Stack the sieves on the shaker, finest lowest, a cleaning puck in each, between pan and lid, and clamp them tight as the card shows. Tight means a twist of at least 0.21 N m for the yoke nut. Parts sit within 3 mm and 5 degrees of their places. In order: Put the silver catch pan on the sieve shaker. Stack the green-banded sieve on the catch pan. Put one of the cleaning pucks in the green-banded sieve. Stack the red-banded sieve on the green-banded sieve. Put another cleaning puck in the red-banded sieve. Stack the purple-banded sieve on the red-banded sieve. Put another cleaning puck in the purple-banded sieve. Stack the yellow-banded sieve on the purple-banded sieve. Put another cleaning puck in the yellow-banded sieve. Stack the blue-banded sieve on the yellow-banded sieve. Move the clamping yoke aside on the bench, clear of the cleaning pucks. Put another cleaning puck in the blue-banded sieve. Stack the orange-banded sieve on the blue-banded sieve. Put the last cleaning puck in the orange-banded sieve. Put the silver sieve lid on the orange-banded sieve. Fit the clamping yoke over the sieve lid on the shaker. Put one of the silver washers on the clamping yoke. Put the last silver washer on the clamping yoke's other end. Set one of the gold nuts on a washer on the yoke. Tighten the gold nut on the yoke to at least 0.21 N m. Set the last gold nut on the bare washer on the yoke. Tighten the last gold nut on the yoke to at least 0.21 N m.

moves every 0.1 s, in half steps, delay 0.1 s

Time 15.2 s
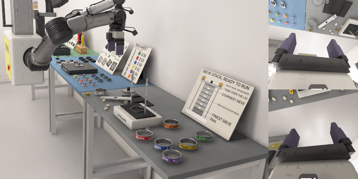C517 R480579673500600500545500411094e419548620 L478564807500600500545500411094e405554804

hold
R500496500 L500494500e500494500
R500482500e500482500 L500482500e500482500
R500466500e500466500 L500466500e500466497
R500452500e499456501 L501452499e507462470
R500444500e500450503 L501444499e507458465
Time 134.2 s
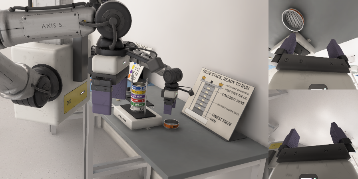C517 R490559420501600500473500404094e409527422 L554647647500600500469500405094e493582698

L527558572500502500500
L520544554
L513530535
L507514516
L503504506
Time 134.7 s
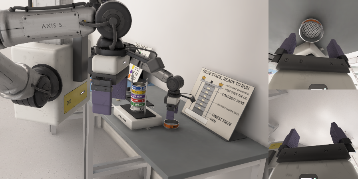C517 R490559420500600500473500404094e409527422 L560660663499600500468500405094e492584698

hold
hold
L500512500500500497500
L500528500
L499542499
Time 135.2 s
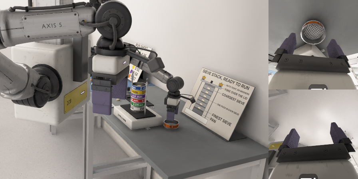C517 R490559420500600500473500404094e409527422 L560662664501600500468500405094e492584698

L499546499
L500540500e516504493
L500532500
L501516501
hold
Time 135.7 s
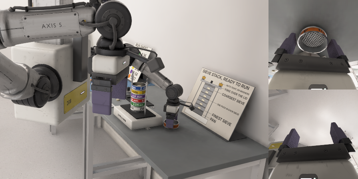C517 R490558420500600500473500404094e409527422 L560672664501600500468500405094e496586696

hold
L500500500500500500480
hold
hold
hold
hold
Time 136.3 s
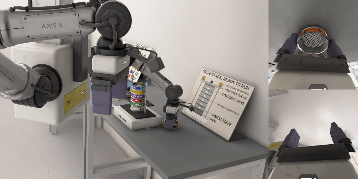C517 R490558420500600500473500404094e409527422 L560673664501600500468500405084e496586696

hold
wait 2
L500484500500500500490
L500464500
L500442500
L500428503
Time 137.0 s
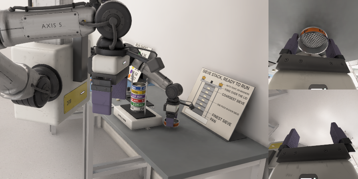C517 R490558420500600500473500404094e409527422 L560669664501600500468500405081e495585697

L503414506500498500500
L501408510500496500500
L500400517499494501500
L498396524499492501500
L490396535500490500500
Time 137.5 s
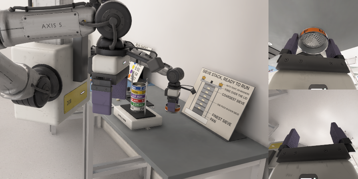C517 R490558420501600500473500404094e409527422 L560647666501600500471500404081e488581700

L474400542500488500500
L453412546501486501500
L435424548501484501500
L421438545500482500500e415502519
L409450542500482500500e407506517
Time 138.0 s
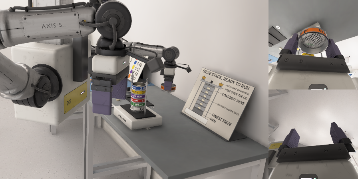C517 R490559420501600500473500404094e409528422 L551622677501600500482500402081e474578705

L399466535499480501500e397506512
L395480525499480501500e394506504
L394494512499480501500e394508498
L401504502500482500500e404506491
L425508495500486500500e421504491
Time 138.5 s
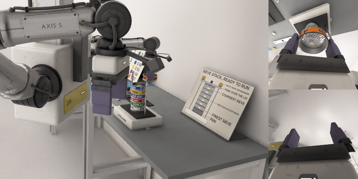C517 R490559420501600500473500404094e409528422 L525614685501600500500500400081e447579707

L452510494499492501500e448504493
L476506496499496501500
hold
hold
hold
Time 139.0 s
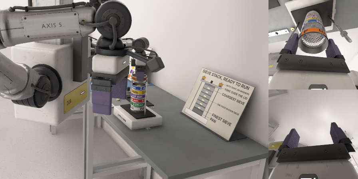C517 R490558420501600500473500404094e409527422 L513615684501600500507500400081e435580705

L503510500501500501500
L503520500
L501524501
L500520500
L500518500
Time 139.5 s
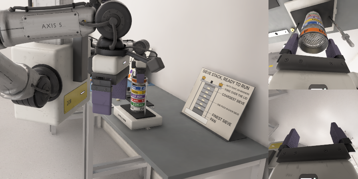C517 R490558420500600500473500404094e409527422 L514619684500600500507500400081e435580706

L500516500
hold
hold
L500502500500500500514
hold
hold
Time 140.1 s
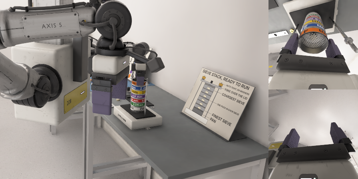C517 R490559420500600500473500404094e409527422 L514622684500600500507500400081e435580705

hold
hold
hold
L500498500
L500484500
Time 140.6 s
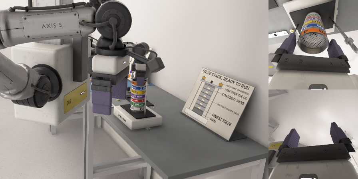C517 R490559420500600500473500404094e409528422 L514622684500600500507500400094e435580705

L500468500e506504500
L506450500e511502503
L514440497500500500460
Re500500500 L530438490500500500460e541478507
L547444479500500500460e561474507
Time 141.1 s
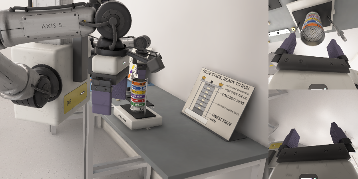C517 R490559420500600500473500404094e409528423 L515611684500600500507500400094e437580706

L558456462
L561468451500500500460
L548480455500500500461
L534488469
L516494485
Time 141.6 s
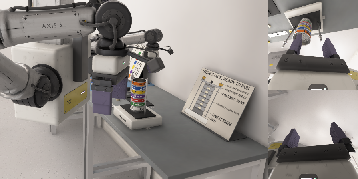C517 R490558420500600500473500404094e409527422 L529601674500600500507500400058e456576707

hold
hold
hold
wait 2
B498502502
B493508508
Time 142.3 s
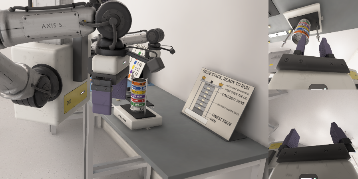C517 R490558420500600500473500404094e409527422 L530601673500600500507500400042e459575707

B485517516
B477526525
B471534533
B466542539
L500500503 B463548544
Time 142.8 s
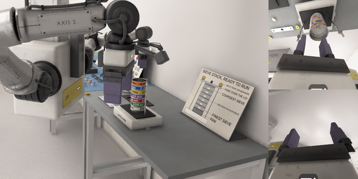C517 R494558440500600500481500402094e413527433 L513601695500600500515500401042e443575721

B461553547
B462555549
B464557548
B468556547
B472552543
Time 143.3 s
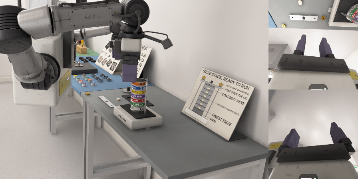C517 R500558486500600500499500400094e421527464 L475601741500600500532500405042e402575752

B477546538
B483539532
B488530524
B492520516
B496509507
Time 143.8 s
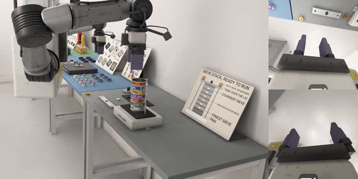C517 R503559520500600500511500401094e428527490 L448601770500600500543500410042e371575774

hold
hold
hold
hold
hold
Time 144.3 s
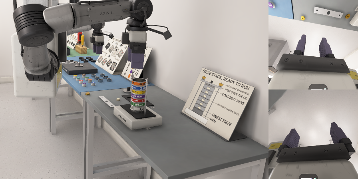C517 R504558521501600500511500401094e428527493 L447601770500600500544500410042e368575775

hold
hold
L507514499
L517530497
L531552492
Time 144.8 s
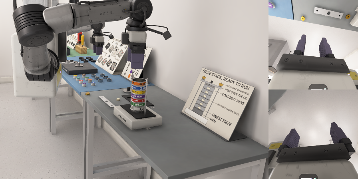C517 R503559521500600500511500401094e428527493 L448603770500600500544500410042e368575775

L541570490
L548584489
L551590489
L554594489
L555594488499498499500
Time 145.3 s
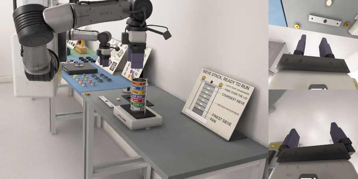C517 R503559521500600500511500401094e428527493 L459623768500600500544500410042e377576778

L555594488
L554592489
L554592489
L554592489
L551588489
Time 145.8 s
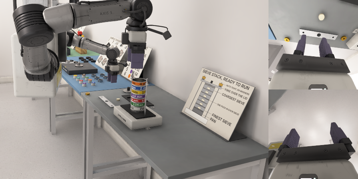C517 R503559521500600500511500401094e428527493 L474648764500600500544500410042e394580780

L548580489
L537560492
L524540496e535510496
L511518500
L504504501
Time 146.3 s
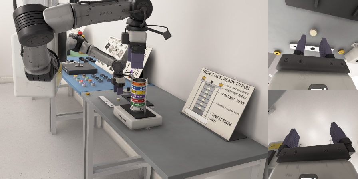C517 R503558521500600500511500401094e428527493 L483664762500600500544500410042e409587779

hold
hold
hold
L500512500
L500526500
L499538499501498501500
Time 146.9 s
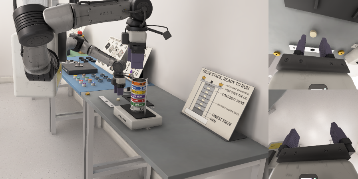C517 R503559521501600500511500401094e428527493 L483666762500600500544500410042e410587779

L500544500501498501477
L500540500500500500500
L500530500
L500516500
L500506500
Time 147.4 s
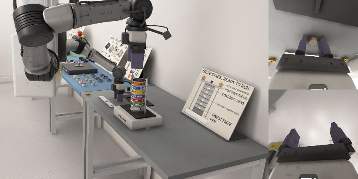C517 R503559521500600500511500401094e428527493 L483675762500600500545500411032e413590778

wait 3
L500500500500500500494
hold
hold
L500482500
L501462499
L509434492
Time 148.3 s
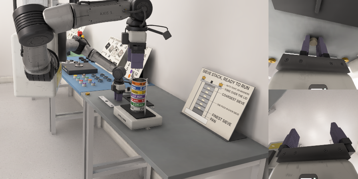C517 R503558521501600500511500401094e428527493 L483675762500600500545500411023e413590778

L518414482
L531404466
L541408454500498500500
L550416442
L555422437500498500500e559486489
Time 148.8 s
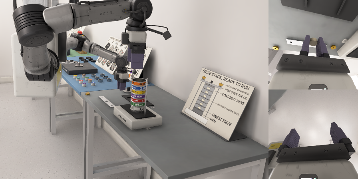C517 R503559521500600500511500401094e428527493 L489653756500600500545500411023e413586779

L558426431
L558428428500498500500
L554432424
L553434422
L550436420
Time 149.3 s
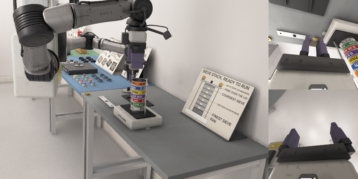C517 R503558521500600500511500401094e428528493 L504633737500600500547500412023e431583774

L547438417
L540440410
L534446404e572476456
L522456400e568476452
L510466397500502500500e561482454
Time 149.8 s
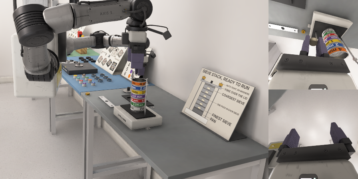C517 R503558521500600500511500401094e428527493 L515617715500600500547500412023e450579764

L498478395e555490454
L489486398500502500500e548494458
L488500417500502500500e538500465
L490512439e527502473
L493528467499502501500
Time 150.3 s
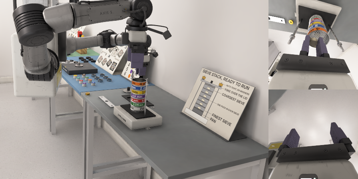C517 R503558521501600500511500401094e428527493 L515612689500600501546501411023e464576752

L497536489
L499540499
L500540500
L500526500
hold
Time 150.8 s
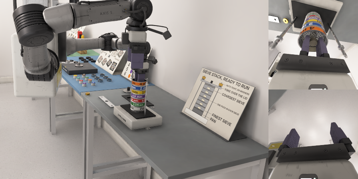C517 R503558521501600500511500401094e428527493 L514621684500600500545500411023e466580750

hold
L501502501500500500515
L500502500500500500508
hold
hold
hold
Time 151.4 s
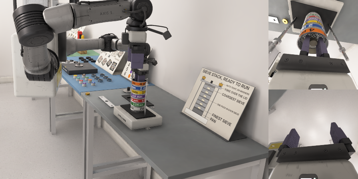C517 R503559521501600500511500401094e428527493 L514622684500600500545500411027e466581750

hold
L501496501
L501482501
L501468501
L500464503
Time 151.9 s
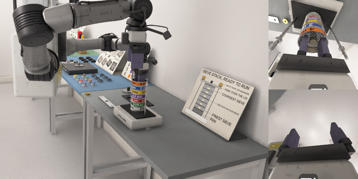C517 R503558521500600500511500401094e428527493 L514620684500600500545500411031e466580750

L501468510500500500509
L504474530
L510480552
L512490575
L515498589500502500500e462496535
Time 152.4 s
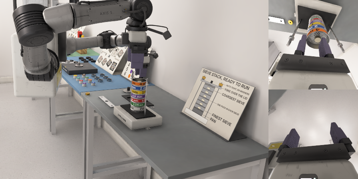C517 R503558521501600500511500401094e428527493 L515613692500600500545500411040e463577753

L512506598e456500538
L509512603e449502539
L502522607
L498526609
L492532606
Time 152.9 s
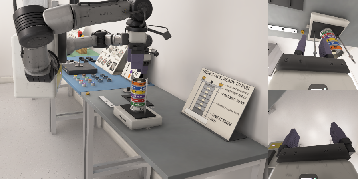C517 R503559521501600500511500401094e428528493 L517616719500600500544500410040e451578763

L488540605
L484544603
L481546603e449508525
L483546602e453508521
L481546600e456510518
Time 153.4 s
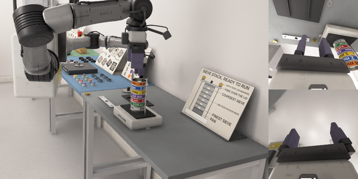C517 R503558521501600500511500401094e428528493 L514627746500600500544500410040e438581771

L480548599e462508515
L478548600
L478548600
L477550599
L477552596
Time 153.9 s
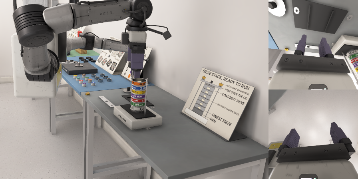C517 R503558521501600500511500401094e428528493 L509640773500600500544500410040e428584775

L477552596
L478552597
L478550597501498499500
L478548592
L480544585
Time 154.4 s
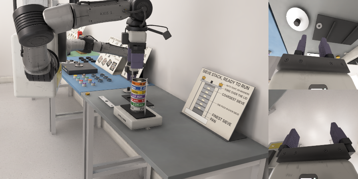C517 R503558521501600500511500401094e428528493 L503653799500600500545500410040e426589775

L486536565
L491524542
L497512520
hold
hold
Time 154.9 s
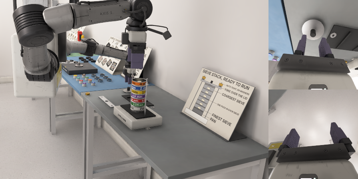C517 R503559521500600500511500401094e428528493 L500660811500600500545500410040e430593773

hold
L497514500
L497528500e508506497
L499542499e516512493
L500546500500500500470
L499544499
